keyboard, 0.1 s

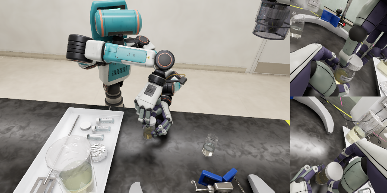R 37 465 501, 0 100 0, -53 0 -85, 40, tips 15 17 122, 23 73 123, 7 71 123, -8 31 78, -18 32 70. L 45 522 501, -70 42 -58, -64 0 77, 37, tips 16 -18 122, 24 -69 123, 7 -70 123, -8 -29 64, -17 -31 56. Camera 557, 3 58 81, 100 -4 0

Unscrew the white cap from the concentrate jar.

R> a1 q11 x18 thumb 1 6 -2 index 0 -3 -1 middle 0 -4 -1 little 1 0 -1 L> f1 x15
